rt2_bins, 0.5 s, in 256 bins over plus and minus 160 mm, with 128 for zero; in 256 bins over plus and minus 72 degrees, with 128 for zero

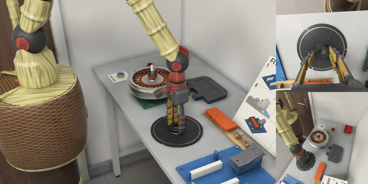R 544 -235 32, 0 0 -100, -19 98 0, 55. Base. Camera 192 -1284 874, 16 83 -53, 97 -22 -5

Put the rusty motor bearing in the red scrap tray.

0 128 128 127 128 128 128 121 128 128 128
